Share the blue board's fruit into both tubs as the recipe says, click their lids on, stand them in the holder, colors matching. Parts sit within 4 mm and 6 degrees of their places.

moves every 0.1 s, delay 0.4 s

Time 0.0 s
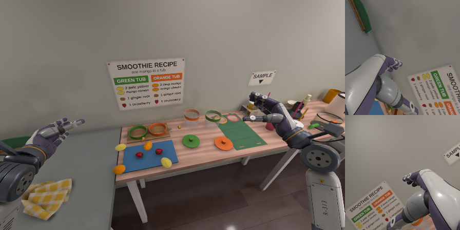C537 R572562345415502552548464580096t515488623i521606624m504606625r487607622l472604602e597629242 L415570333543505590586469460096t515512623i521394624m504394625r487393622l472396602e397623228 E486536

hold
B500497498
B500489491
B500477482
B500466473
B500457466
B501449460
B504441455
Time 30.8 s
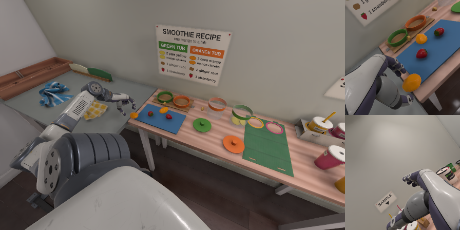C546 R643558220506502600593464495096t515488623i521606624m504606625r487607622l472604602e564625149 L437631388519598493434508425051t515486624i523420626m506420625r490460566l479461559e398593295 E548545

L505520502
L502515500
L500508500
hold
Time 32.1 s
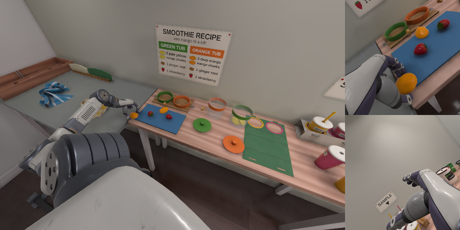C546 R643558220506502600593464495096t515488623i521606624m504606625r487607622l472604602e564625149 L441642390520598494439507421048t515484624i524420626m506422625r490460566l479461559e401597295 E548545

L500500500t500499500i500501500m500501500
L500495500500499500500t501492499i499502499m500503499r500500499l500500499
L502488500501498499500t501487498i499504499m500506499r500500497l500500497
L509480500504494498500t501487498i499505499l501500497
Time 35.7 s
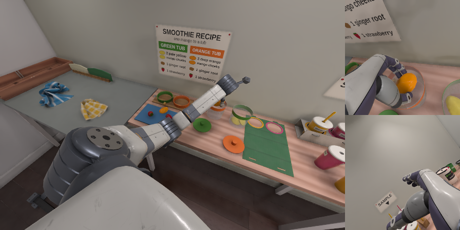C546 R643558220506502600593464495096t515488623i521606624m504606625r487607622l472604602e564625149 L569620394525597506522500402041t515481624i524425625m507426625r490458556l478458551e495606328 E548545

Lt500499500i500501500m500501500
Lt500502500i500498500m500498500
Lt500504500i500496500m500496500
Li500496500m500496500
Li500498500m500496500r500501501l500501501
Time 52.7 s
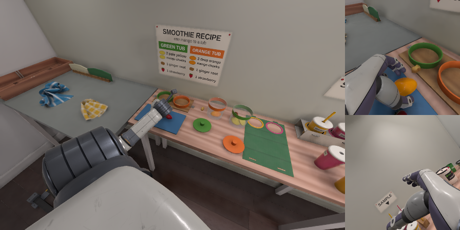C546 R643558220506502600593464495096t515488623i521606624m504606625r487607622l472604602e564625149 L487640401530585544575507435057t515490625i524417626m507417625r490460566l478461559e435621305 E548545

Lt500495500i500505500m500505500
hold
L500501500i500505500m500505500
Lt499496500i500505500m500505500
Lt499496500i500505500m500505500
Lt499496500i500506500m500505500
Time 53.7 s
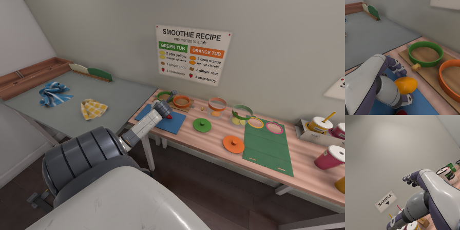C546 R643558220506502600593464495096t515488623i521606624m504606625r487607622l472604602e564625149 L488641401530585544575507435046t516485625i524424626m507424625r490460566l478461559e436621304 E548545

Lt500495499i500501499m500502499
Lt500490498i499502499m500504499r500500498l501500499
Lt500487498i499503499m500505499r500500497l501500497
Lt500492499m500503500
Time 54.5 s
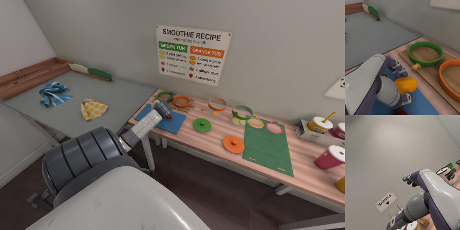C546 R643558220506502600593464495096t515488623i521606624m504606625r487607622l472604602e564625149 L488641401530585544575507435038t516482624i524432626m506425625r490460564l479461558e436621304 E548545

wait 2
L501498500
L503492500
L510485501501501500500
L521481501501502500500
L532480500500504501500
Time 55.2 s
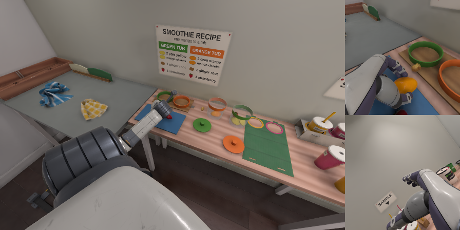C546 R643558220506502600593464495096t515488623i521606624m504606625r487607622l472604602e564625149 L488641401530585544575507435038t515482624i524433626m506426625r490459561l478460555e436621304 E548545

L541478500499506502500e525497522
L547478500499506502500e529495524
L549478499499506502500
L550479498499506502500
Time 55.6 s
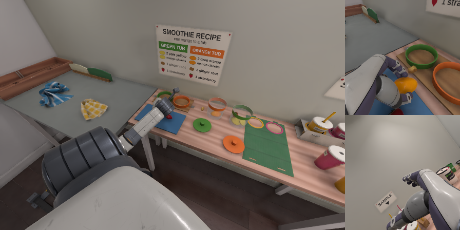C546 R643558220506502600593464495096t515488623i521606624m504606625r487607622l472604602e564625149 L492636401531585544574507434038t515482624i524433626m506426625r490459561l478460555e439621307 E548545

L552479497498507502500
L552481497498506502500
L551482497498506503500
L552483496497506503500
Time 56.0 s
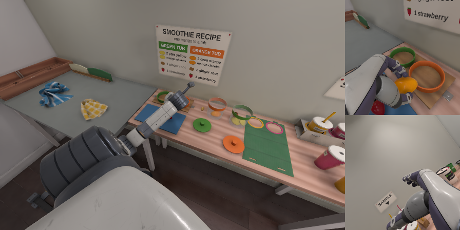C546 R643558220506502600593464495096t515488623i521606624m504606625r487607622l472604602e564625149 L511627400532586540568509428038t515482624i524433626m506426625r490459561l478460555e451620316 E548545

L553484495496506503500e544484513
L554486495496507503500
L552490495495507504500
L549495494494507505500
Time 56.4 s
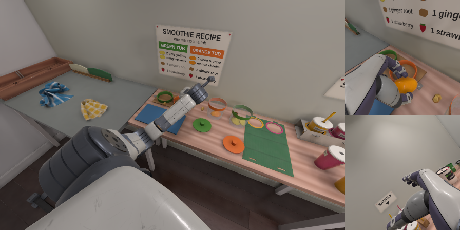C546 R643558220506502600593464495096t515488623i521606624m504606625r487607622l472604602e564625149 L530619399532588536562509422038t515482624i524433626m506426625r490459561l478460555e469617324 E548545

L544501495493508505500
L533508496492508505500
L519515498493507504500
L508517500495505503500
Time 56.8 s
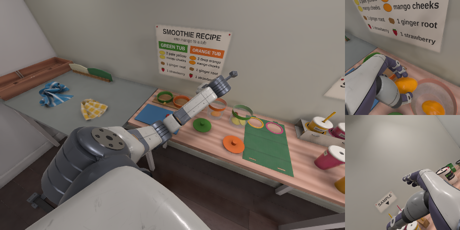C546 R643558220506502600593464495096t515488623i521606624m504606625r487607622l472604602e564625149 L555613397530592526553507416038t515482624i524433626m506426625r490459561l478460555e489609328 E548545

L502516500
L500511500
hold
hold
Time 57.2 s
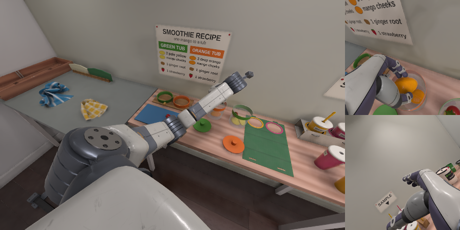C546 R643558220506502600593464495096t515488623i521606624m504606625r487607622l472604602e563625149 L569616395524596513543501410038t515482624i524433626m506426625r490459561l478460555e501603328 E548545

hold
Lt500496500i500502500m500501500
Lt500499500i500501500m500501500
Lt500502500i500498500m500498500
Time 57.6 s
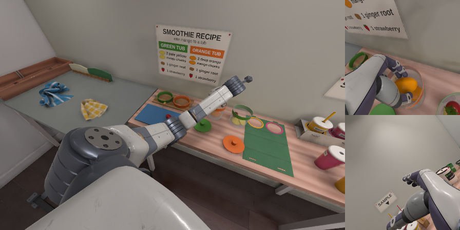C546 R643558220506502600593464495096t515488623i521606624m504606625r487607622l472604602e564625149 L570621394523597511541500409038t515482624i524433626m506426625r490459561l478460555e501604327 E548545

Lt500504500i500495500m500496500
Lt500506500i500487500m500493500r500500501l500500501
Lt500503500i500489500m500497500r500500502l500501502
Lm500499500r500501503l501501503
Lt500499500i500499499r500501503
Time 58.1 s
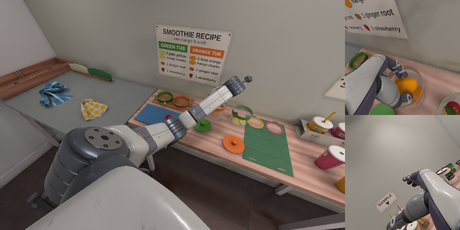C546 R643558220506502600593464495096t515488623i521606624m504606625r487607622l472604602e564625149 L570621394524597511541500409041t515484624i524432626m506424625r490459561l478460555e501604327 E548545

Lt500499500r500500502
Lr500500502l500500502
L500496500
L500489500
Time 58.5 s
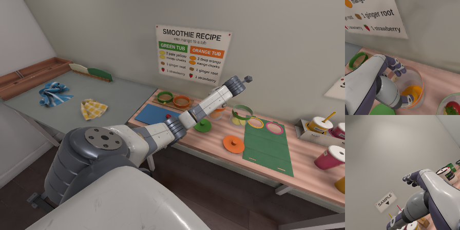C546 R643558220506502600593464495096t515488623i521606624m504606625r487607622l472604602e564625149 L570621394524597511541500409052t515487624i524420626m506420625r490460563l479461557e501604327 E548545

L499485500501497500500
L497487500502492500500
L491491501503487499500
L482493503504484498500e496501502
L471495505504482498500
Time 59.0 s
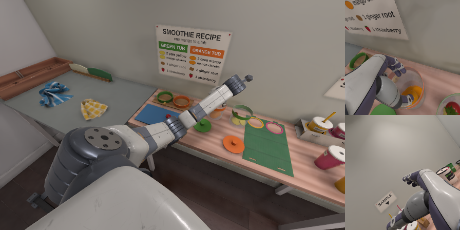C546 R643558220506502600593464495096t515488623i521606624m504606625r487607622l472604602e564625149 L570619394524597511542500409051t515487624i524421625m506420625r490460566l479461559e501603328 E548545

L461497507504481498500
L455500509504482498500
L450503510504482499500
L447504511504482499500
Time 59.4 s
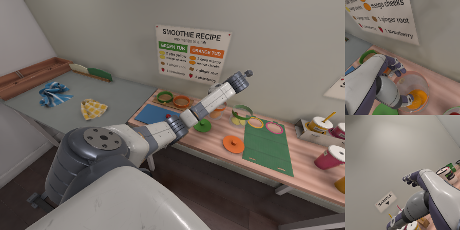C546 R643558220506502600593464495096t515488623i521606624m504606625r487607622l472604602e563625149 L566614395523596519556503417051t515487624i524421625m506420625r490460566l479461560e502602328 E548545

L447505511504483499500
L448507511504483499500e471508501
L448509511504483499500
L449510511504483498500
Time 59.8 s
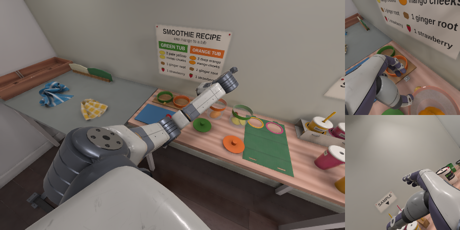C546 R643558220506502600593464495096t515488623i521606624m504606625r487607622l472604602e564625149 L547613399519593530576505436051t515487624i524421625m506420625r490460566l479461560e494606329 E548545

L449511511504483498500
L451512511504482499500
L454514511504481499500
L462517509504482499500
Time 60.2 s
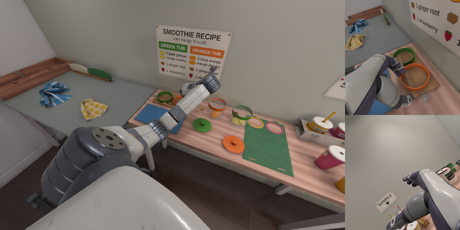C546 R643558220506502600593464495096t515488623i521606624m504606625r487607622l472604602e564625149 L527616404513591539589507455051t515487624i524421625m506420625r490460566l479461560e482610329 E548545

L468519507505482499500e493503498
L479518505505483499500
L489516503503486499500
L496512501502490499500
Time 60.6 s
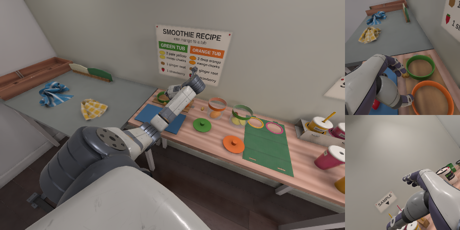C546 R643558220506502600593464495096t515488623i521606624m504606625r487607622l472604602e564625149 L504621409503588547598506482051t515487624i524421625m506420625r490460566l479461560e474613327 E548545

hold
hold
hold
hold
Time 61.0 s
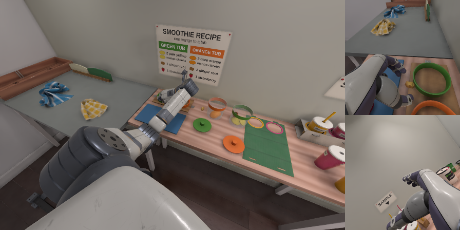C546 R643558220506502600593464495096t515488623i521606624m504606625r487607622l472604602e564625149 L493629412493585552600505507051t515487624i524421625m506420625r490460566l479461560e473614326 E548545

L497503503500499500500t500495500i500505500m500505500
L494507507500498500500
L490511512500498500500t500495500i500505500m500505500
L489513513500498500500i500501500m500501500
L493515509t500494499i500502500m500503499r500500499l500500499
